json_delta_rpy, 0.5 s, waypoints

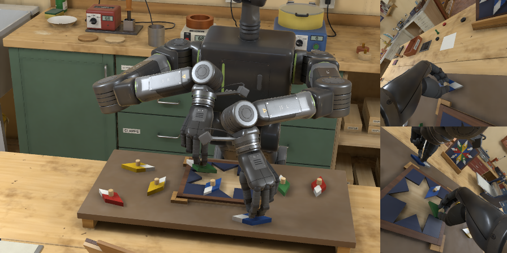R 498 -56 962, 0 0 -100, 100 -3 0, 6, tips 15 36 124, 24 57 125, 6 57 125, -10 41 62, -22 40 56. L 673 99 937, 0 0 -100, -78 -63 0, 6, tips 15 -36 125, 24 -57 126, 7 -57 126, -9 -41 62, -21 -39 57. Base. Camera 1901 191 1730, -89 -18 -43, -21 98 2

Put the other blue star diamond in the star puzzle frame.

{"right": {"position": {"x": -2.1, "y": -5.1, "z": -14.2}, "grip": 0.00, "thumb": {"thumb_x": -0.2, "thumb_y": 2.2, "thumb_z": -0.6}, "index": {"index_x": -1.0, "index_y": -1.8, "index_z": -0.3}, "middle": {"middle_x": 0.0, "middle_y": -0.9, "middle_z": -0.2}, "ring": {"ring_x": -0.1, "ring_y": 0.2, "ring_z": -0.1}, "little": {"little_x": 0.3, "little_y": 0.0, "little_z": 0.0}}, "left": {"position": {"x": 0.0, "y": -0.3, "z": -0.2}, "grip": 0.00, "thumb": {"thumb_x": 0.0, "thumb_y": -4.5, "thumb_z": -1.2}, "index": {"index_x": -0.7, "index_y": 1.2, "index_z": -0.9}, "middle": {"middle_x": -0.2, "middle_y": 2.0, "middle_z": 0.1}, "ring": {"ring_x": -0.1, "ring_y": -0.2, "ring_z": 0.0}, "little": {"little_x": 0.2, "little_y": 0.0, "little_z": -0.1}}}
